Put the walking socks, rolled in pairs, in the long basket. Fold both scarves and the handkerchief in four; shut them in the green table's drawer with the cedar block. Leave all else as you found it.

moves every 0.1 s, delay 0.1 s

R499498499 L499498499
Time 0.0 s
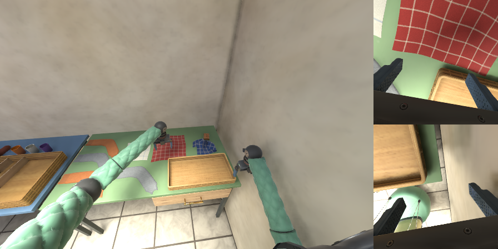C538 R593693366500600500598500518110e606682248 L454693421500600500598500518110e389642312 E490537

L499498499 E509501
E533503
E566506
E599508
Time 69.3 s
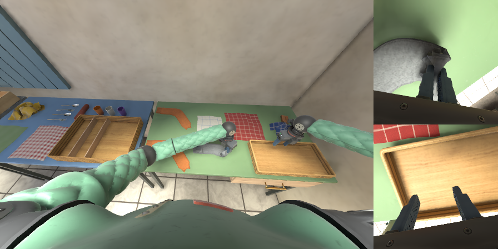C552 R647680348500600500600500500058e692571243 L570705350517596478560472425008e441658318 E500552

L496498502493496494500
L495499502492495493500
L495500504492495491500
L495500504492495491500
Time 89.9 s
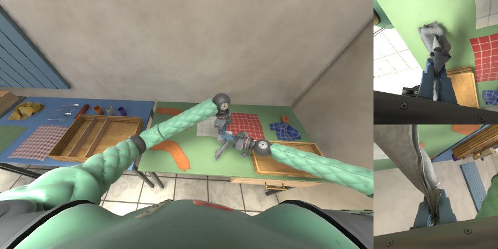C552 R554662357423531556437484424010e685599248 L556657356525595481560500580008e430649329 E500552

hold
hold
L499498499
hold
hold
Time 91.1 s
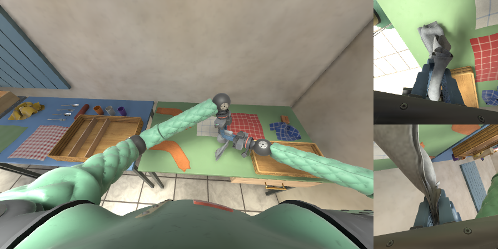C552 R555662357423531556437484424010e685600248 L556657356525595481560500580022e429649329 E500552

hold
hold
hold
L498497499500500500509
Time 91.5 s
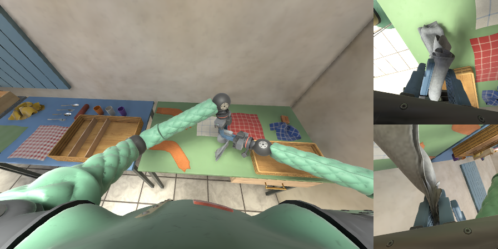C552 R555662357423531556437483424010e685600248 L556657356525595481560500580036e430649329 E500552

L497494499e499492509
L496488501500500500515e495483516
L494480503e492475522
L492474504500500500515e492474523
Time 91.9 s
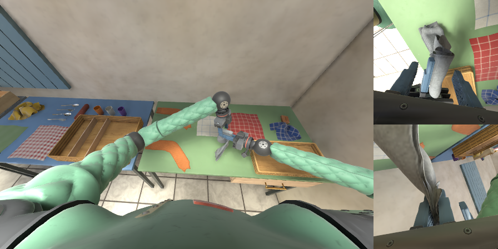C552 R555662357423531556437484424010e685600248 L554653357525595481560500580060e426643334 E500552

L489472506e493477520
L488473507500500500510e492478518
L489476506e494482514
L491483504
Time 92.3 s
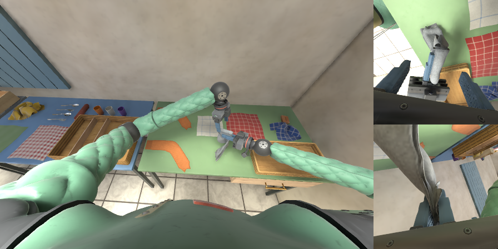C552 R555662357423531556437484424010e685599248 L550642360525595481559500580085e422633341 E500552

L495491502
hold
hold
R498499499506498496500
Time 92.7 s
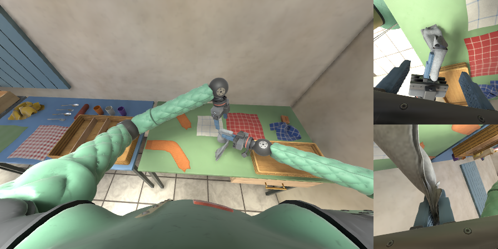C552 R555662357423531556437483424010e685599248 L549640361525595481559500580085e421633342 E500552

R498498499512495491500
R498498499519492486500
R498498500525490482500
R497499499527489480500
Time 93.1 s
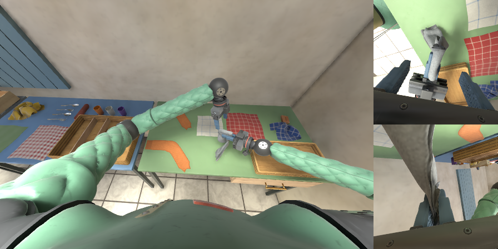C552 R555662357423531556446516418010e684602246 L549640361525595481559501580085e421633342 E500552

R497497499528489479497
R497497499528489479500
R497498499527489480500e491523485
R497498499528489479500
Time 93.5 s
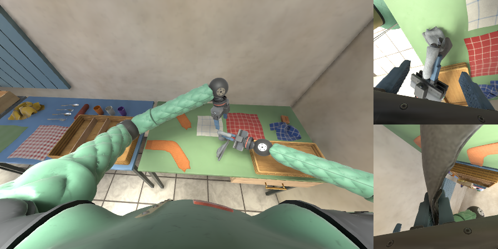C552 R555662357423531556471562427010e683605243 L549640361525595481559501580085e421633342 E500552

R497498498527489480500e490522487
R497497499528489479500
R497499499527489480500
R498498500528489479500
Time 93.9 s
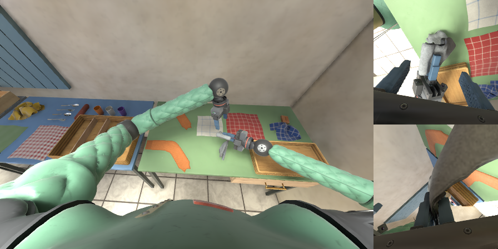C552 R555662357423531556505590457009e681610239 L549640361525595481559500580085e421633342 E500552

R497498499528489480500
R498497499527489480500
R498498498527489479500
R498498499528489479500
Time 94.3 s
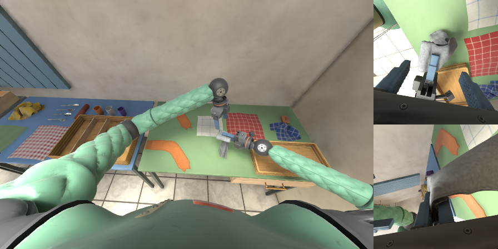C552 R555662357423531556537593499009e680613236 L549640361525595481559501580085e421633342 E500552

R497498499528489480500
R497498499527489480500
R498498499527489479500e492515493
R498498499528489479500
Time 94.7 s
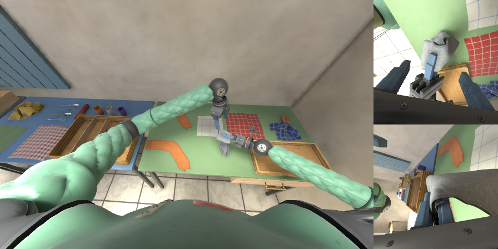C552 R555662357423531556556574536009e678615235 L549640361525595481559501580085e421633342 E500552

R498498498528489479500
R498498499528489479500
R499498499528489480500
R499498499528488479500
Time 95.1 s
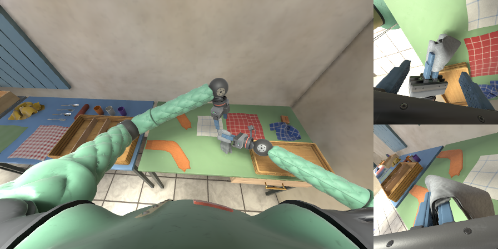C552 R555662357423531556564527572009e677618233 L549640361525595481559501580085e421633342 E500552

R498498499526489480500
R498498499522491483500
R498499499516494488500
R498498499509497493500
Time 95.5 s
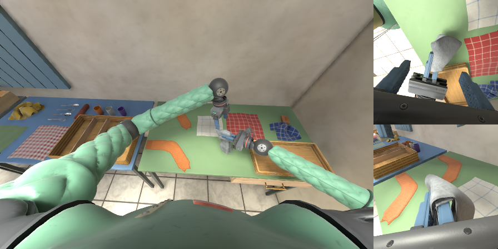C552 R555662357423531556556490582009e677618233 L549640361525595481559501580085e421633342 E500552

R498498499503499498500
hold
hold
hold
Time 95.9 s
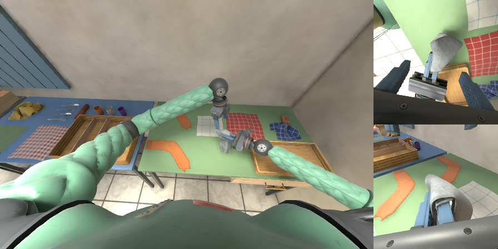C552 R555662357423531556554484583009e677618233 L549640361525595481559501580085e421633342 E500552

hold
hold
hold
hold
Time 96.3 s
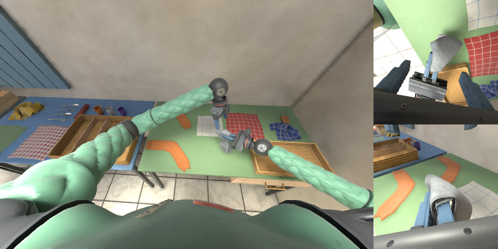C552 R555662357423531556554484583009e677618233 L549640361525595481559501580085e421633342 E500552

hold
hold
hold
hold
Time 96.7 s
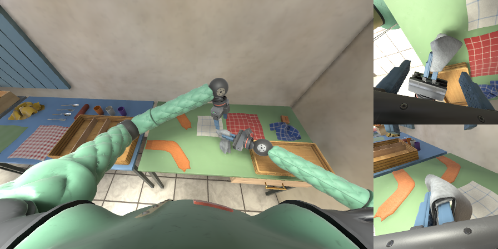C552 R555662357423531556554484583009e677618233 L549640361525595481559501580085e421633342 E500552

hold
hold
hold
hold
hold
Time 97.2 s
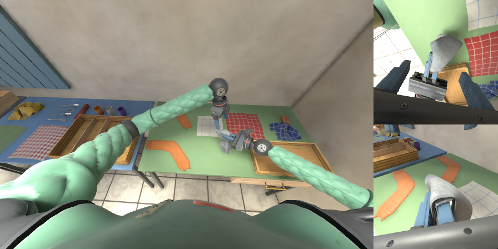C552 R555662357423531556554484583009e677618233 L549640361525595481559501580085e421633342 E500552

hold
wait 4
R499499500501499498500
R499500500502499497500
R499500501502498496500
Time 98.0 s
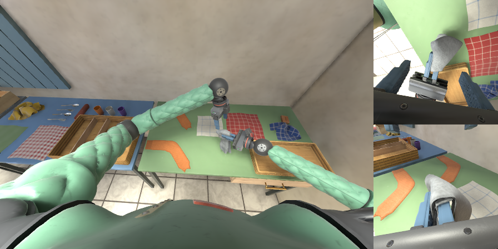C552 R555663357424532556553482583009e677618233 L549640361525595481559501580085e421633342 E500552

R499501501502498494500e501499510
R499501501503497493500
R499501501504496492500e503494514
R500501501505496491500e505490516
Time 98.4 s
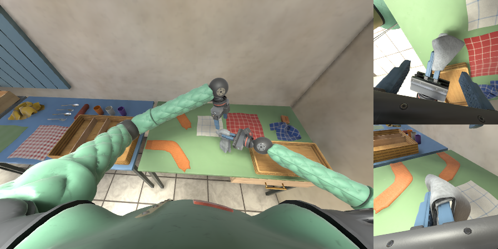C552 R555664358424537554547474584009e678616237 L549640361525595481559501580085e421633342 E500552

R500501502505495490500e505490517
R500501502506494488500e505489518
R500500501508493486500e505488519
R500499501510492484500e505488519
